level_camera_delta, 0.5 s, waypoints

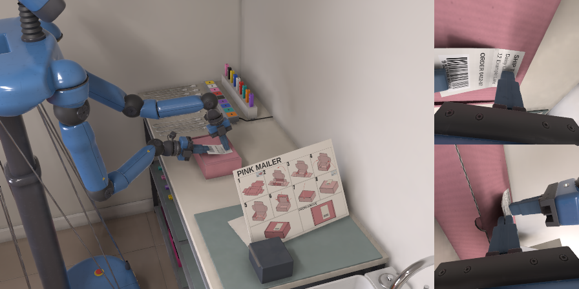R -74 1145 1745, 92 25 30, 24 -97 8, 0. L 15 1147 1766, 31 94 -11, 90 -25 35, 0. Base. Camera 1238, -1 54 84, 100 2 0

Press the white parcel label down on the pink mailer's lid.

R500496500500500500515 L500505500 B500500500
